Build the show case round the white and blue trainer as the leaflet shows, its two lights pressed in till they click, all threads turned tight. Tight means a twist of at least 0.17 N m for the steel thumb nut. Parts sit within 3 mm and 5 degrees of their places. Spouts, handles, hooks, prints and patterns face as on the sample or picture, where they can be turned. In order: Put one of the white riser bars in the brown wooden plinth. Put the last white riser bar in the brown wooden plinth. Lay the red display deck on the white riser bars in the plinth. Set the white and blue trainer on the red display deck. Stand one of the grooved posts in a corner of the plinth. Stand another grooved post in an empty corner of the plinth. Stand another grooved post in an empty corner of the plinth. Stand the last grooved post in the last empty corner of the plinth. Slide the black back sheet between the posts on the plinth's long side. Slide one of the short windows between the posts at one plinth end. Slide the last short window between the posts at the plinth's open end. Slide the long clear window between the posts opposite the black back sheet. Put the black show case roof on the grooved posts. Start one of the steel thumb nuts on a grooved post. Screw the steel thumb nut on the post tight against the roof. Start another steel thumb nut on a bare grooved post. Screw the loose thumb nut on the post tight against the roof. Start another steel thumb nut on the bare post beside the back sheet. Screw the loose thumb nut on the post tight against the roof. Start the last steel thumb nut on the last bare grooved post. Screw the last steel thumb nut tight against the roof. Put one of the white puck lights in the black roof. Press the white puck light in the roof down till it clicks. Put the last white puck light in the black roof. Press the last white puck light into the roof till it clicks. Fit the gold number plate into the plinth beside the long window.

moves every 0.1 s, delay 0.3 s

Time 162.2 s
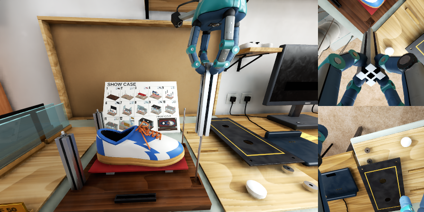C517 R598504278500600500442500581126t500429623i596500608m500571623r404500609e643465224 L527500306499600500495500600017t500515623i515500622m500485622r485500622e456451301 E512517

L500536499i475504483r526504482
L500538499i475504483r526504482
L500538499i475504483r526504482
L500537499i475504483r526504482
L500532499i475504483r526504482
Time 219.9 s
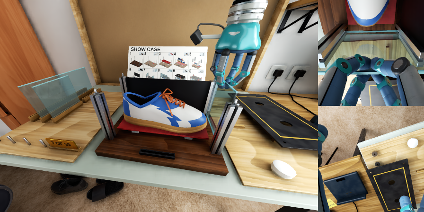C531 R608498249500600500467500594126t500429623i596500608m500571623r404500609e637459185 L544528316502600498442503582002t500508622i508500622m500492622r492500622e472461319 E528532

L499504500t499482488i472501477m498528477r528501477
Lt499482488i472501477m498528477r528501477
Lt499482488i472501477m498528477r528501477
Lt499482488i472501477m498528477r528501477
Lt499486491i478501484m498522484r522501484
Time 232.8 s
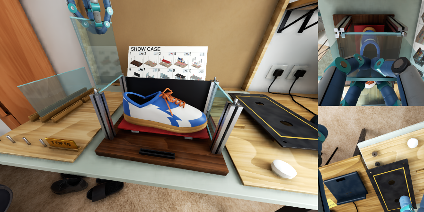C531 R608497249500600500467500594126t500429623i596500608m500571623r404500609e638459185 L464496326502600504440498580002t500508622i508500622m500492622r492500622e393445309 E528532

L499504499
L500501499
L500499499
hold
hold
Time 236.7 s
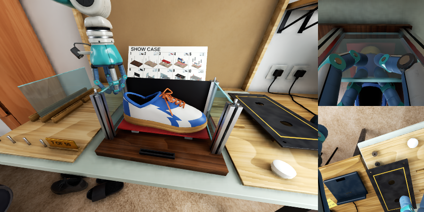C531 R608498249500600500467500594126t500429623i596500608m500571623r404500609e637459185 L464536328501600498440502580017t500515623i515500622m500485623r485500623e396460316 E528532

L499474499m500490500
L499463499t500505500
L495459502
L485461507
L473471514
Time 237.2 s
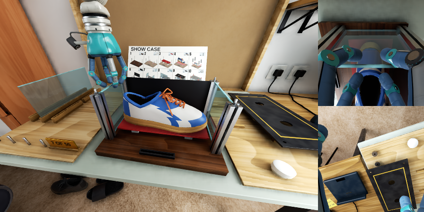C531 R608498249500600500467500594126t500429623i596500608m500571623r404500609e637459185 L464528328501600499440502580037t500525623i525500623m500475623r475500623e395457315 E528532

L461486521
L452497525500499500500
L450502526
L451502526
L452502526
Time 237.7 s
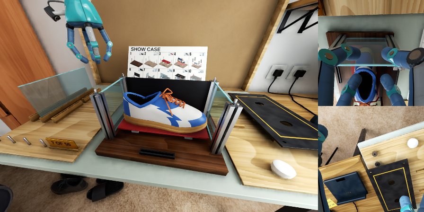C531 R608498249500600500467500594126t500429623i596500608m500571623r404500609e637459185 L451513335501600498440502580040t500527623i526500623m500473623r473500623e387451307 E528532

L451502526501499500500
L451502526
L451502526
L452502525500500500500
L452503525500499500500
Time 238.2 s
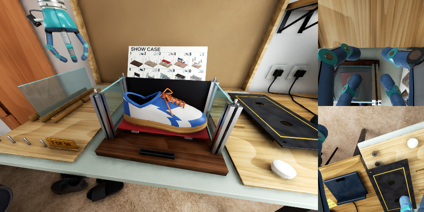C531 R608498249500600500467500594126t500429623i596500608m500571623r404500609e637459185 L423515350502600499439502579040t500527623i526500623m500473623r473500623e377451296 E528532

L452504526e503502505
L457510524e505505508
L467521518501500500500e506507510
L477529511e505510510
L489526506
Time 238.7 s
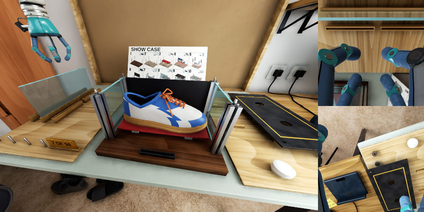C531 R608498249500600500467500594126t500429623i596500608m500571623r404500609e638459185 L397518365503600499438503578040t500527623i526500623m500473623r473500623e376453296 E528532

L497518501
L500508499
hold
hold
hold
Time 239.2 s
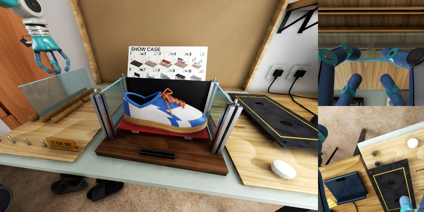C531 R608498249500600500467500594126t500429623i596500608m500571623r404500609e638459185 L389530369503600499438502579040t500527623i526500623m500473623r473500623e379457300 E528532

L500506500t500495500i495500500m500505500r504500500
L500514500
L500516500t500495500i495500500m500505500r504500500
L500514499t500496500i496500500m500504500r504500500
L500508499m500503500r504500500
Lt500495498i492500497m500508497r507500498
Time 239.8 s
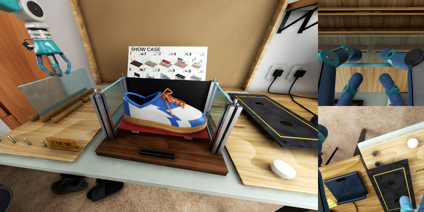C531 R608498249500600500467500594126t500429623i596500608m500571623r404500609e637459185 L389534369503600499438502578033t500523623i523500623m500476623r475500623e379458301 E528532

Lt500499500i499500500m500501500r502500500
Lt500497500i497500500m500503500r502500500
Lt500497501i498500501m500503501r503500501
Lt500496500i496500500
Lt500495500i496500500m500505500r504500500
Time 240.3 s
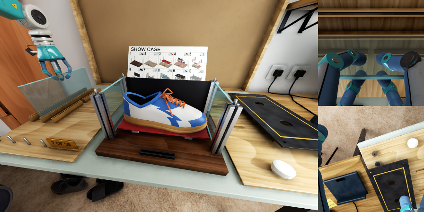C531 R608498249500600500467500594126t500429623i596500608m500571623r404500609e638459185 L389538369503600499438502578022t500518623i517500622m500483622r481500622e379459302 E528532

Lt500495500i495500500m500505500r505500500
Lt500495500i496500500m500505500r505500500
Lt500495500i495500500m500505500r505500500
Lt500500499i495500500m500501500r505500500
Lt500501499i495500500m500500499r501500500
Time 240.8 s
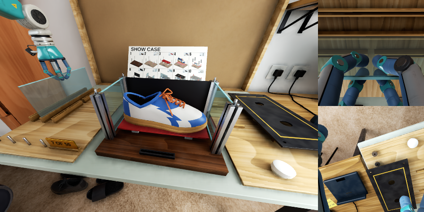C531 R608498249500600500467500594126t500429623i596500608m500571623r404500609e638459185 L389538369503600499438502578010t500511623i512500623m500488623r486500623e379459302 E528532

Lt500491495i489500493m500514492r512500493
Lt500482490i478500484m500525484r523500484
Lt500478485i471500475m500532476r530500476
Lt500480486i472500477m500530477r528500478
Lt500480486
hold
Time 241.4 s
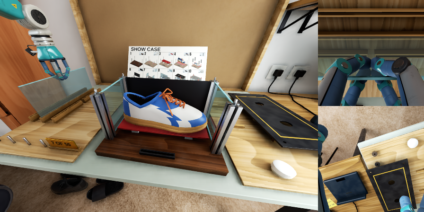C531 R608498249500600500467500594126t500429623i596500608m500571623r404500609e638459185 L389538369503600499438502578003t500507622i508500622m500491623r491500622e379459302 E528532

hold
hold
hold
L500497499
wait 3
L499487500
L499475499
L500464499
L500457499i473500479r527500480
L499455499
L500455499
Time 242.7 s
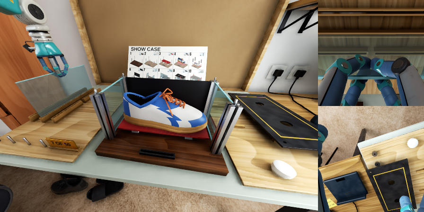C531 R608498249500600500467500594126t500429623i596500608m500571623r404500609e638459185 L389533369503600499438502578002t500507622i508500622m500492623r491500622e379458301 E528532

L500455499
L500454499
L500455498
L503456497500501500500
L513461492500505500500
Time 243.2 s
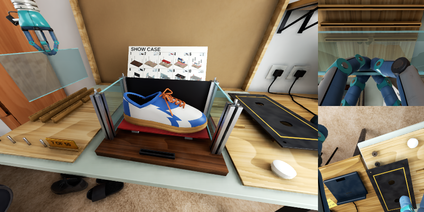C531 R608498249500600500467500594126t500429623i596500608m500571623r404500609e638459185 L389510369503600499438502579002t500507622i508500622m500492623r492500622e378452298 E528532

L524469485500509500500
L535481479500513500500t500480486i474499479m501529476
L542493475500516500500
L545498473500518500500
L544498473500518500500
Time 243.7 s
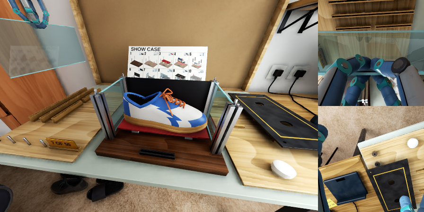C531 R608498249500600500467500594126t500429623i596500608m500571623r404500609e638459185 L395489365502600499444502583002t500507622i508500622m500492623r492500622e378449296 E528532

L544499473500518500500
L543499474500518500500
L543498475500518500500m501530476r526499480e506496506
L542498475500518500500i474499480m501530476r526499480e508495508
L541498475500518500500i474499480m501530476r526499480e510496510
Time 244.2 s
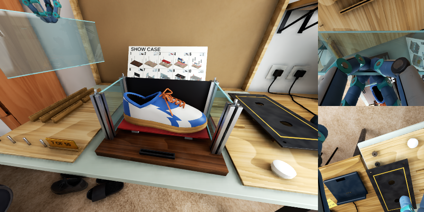C531 R608498249500600500467500594126t500429623i596500608m500571623r404500609e638459185 L418487351501600499474501597002t500507622i508500622m500492623r492500622e377447294 E528532

L541499475500517500500i474499480m501530476r526499480
L541498475500517499500t501480485i474499480m501530476r526499480
L541498475500518499500i474499480m501530476r526499480
L541498475500518500500i474499480m502530476r526499480
L542498475500518500500i474499480m502530476r526499480
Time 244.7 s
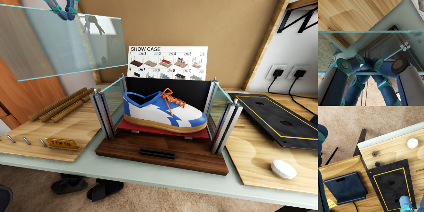C531 R608498249500600500467500594126t500429623i596500608m500571623r404500609e638459185 L442488338500600499508501600002t500507622i508500622m500492623r492500622e382445299 E528532

L542499475500518500500i474499480m502530476r526499480
L542499474500518500500i474499480m502530476r526499480
L541498474500517500500t501479485i474499480m502530475r526499480
L543498473500518500500t501479485i474499480m502530475r526499480e540493518
L544499473500518500500t501479485i474499480m502530475r526499480
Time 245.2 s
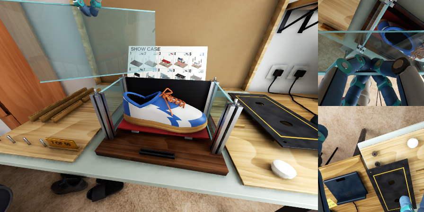C531 R608497249500600500467500594126t500429623i596500608m500571623r404500609e638459185 L465488324500600499542501591002t500507622i508500622m500492623r492500622e395444310 E528532

L544498472500517500500t501479485i474499480m502530475r526499480
L543498474500516500500t501479485i474499480m502530475r526499480
L539499476500515500500t501479485i474499480m502530475r526499480
L527505483500511500500t501479485i474499480m502530475r526499480
L514509491500506499500t501479485i474499480m502530475r526499480
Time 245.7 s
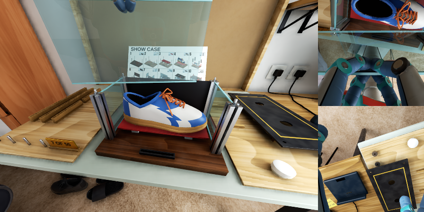C531 R608498249500600500467500594126t500429623i596500608m500571623r404500609e637459185 L489488310499600499570501572002t500507622i508500622m500492623r492500622e418441320 E528532

L504507496t501479485i474499481m502530476r526499481
Li474499480m502530475r526499480
Li475499480m502530475r526499480
Lt501479485i475499481m502530475r526499481
Lt501479485i475499481m502530475r526499481
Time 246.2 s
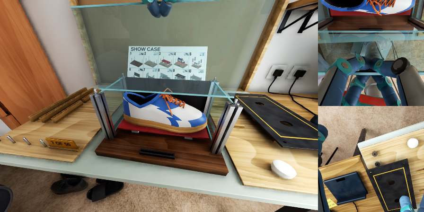C531 R608498249500600500467500594126t500429623i596500608m500571623r404500609e638459185 L502491303499600500581501559002t500507622i508500622m500492623r492500622e433442323 E528532

Lt501479485i475499481m502530475r526499481
Lt501479485i475499481m502530475r526499481
L499499499t501479485i475499481m502530475r526499481
Lt501479485i475499481m502530475r526499481
Lt501479485i475499481m503530475r525499481
Lt501479485i475499481m503530475r525499481
Lt501479484i475499481m503530475r525499481
L498498500t501479484i475499481m503530475r525499481
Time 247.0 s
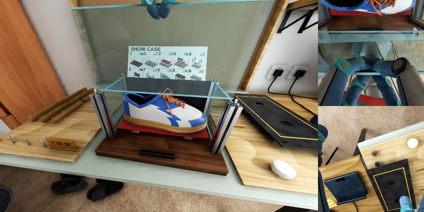C531 R608498249500600500467500594126t500429623i596500608m500571623r404500609e637459185 L501492303500600499581501559002t500507622i508500622m500492623r492500622e433442323 E528532

L496497500500500499500t501479484i475499481m503530475r525499481
L496498500500500498500t501479484i475499481m503530474r525499481
L497502499t501479484i475499481m503530474r525499481
L499503499t501479484i475499481m503530474r525499481
Lt501479484i475499481m503530474r525499481
Lt501479484i475499481m503530474r525499481
Lt501479484i475498481m503530474r525498481
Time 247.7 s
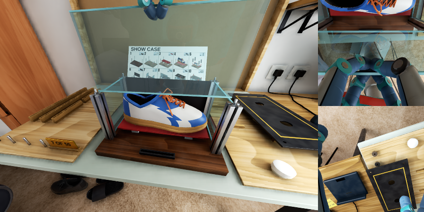C531 R608498249500600500467500594126t500429623i596500608m500571623r404500609e638459185 L500492303501600499581499559002t500507622i508500622m500492622r492500622e431443323 E528532

Lt501479484i475498481m503530474r525498481
Lt501479484i475498481m503530474r525498481
L500498498t501479484i475498481m503531474r525498481
L500498497t501479484i475498481m503531474r525498481
L500499497t501479484i475498481m503531474r525498481
L500500498t501479484i475498481m503531474r525498481
L500501499t501479484i475498482m503531474r525498482
L499502499t501479484i475498482m503531474r525498482
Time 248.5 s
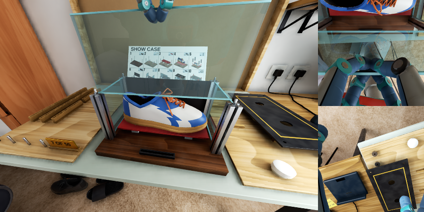C531 R608498249500600500467500594126t500429623i596500608m500571623r404500609e637459185 L500493303501600499581499559002t500507622i508500622m500492623r492500622e431443323 E528532

L499503499t501479484i475498482m503531474r525498482
L499504499t501479484i475498482m503531474r525498482
L499505499t501479484i475498482m503531474r525498482
L499503499t501479484i475498482m503531474r525498482
L500500499t501479484i475498482m503531474r525498482
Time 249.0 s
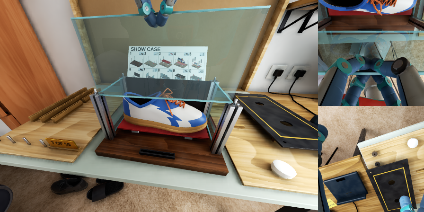C531 R608498249500600500467500594126t500429623i596500608m500571623r404500609e637459185 L500495302501600499581499559002t500507622i508500622m500492623r492500622e431444324 E528532

Lt501479484i475498482m503531474r524498482
Lt501479484i475498482m503531474r524498482
Lt501479484i476498482m503531474r524498482
L500502500499500500500t501479484i476498482m503531474r524498483
L501509500499500501500t501479484i476498482m503531474r524498483
L502516500499500502500t501479484i476498482m503531474r524498483
